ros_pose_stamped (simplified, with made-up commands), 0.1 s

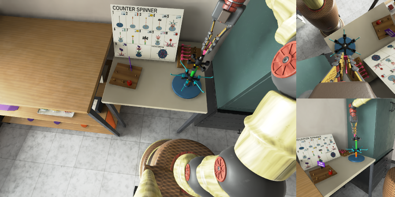R 553 58 278, -19 9 -98, 37 93 2, 13. Base. Camera 35 206 731, 41 10 -91, 24 -97 0
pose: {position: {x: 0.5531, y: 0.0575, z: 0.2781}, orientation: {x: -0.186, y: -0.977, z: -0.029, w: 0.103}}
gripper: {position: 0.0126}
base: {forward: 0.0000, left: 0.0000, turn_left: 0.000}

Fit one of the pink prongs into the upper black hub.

pose: {position: {x: 0.5530, y: 0.0572, z: 0.2759}, orientation: {x: -0.188, y: -0.976, z: -0.029, w: 0.103}}
gripper: {position: 0.0000}
base: {forward: 0.0002, left: 0.0000, turn_left: 0.000}
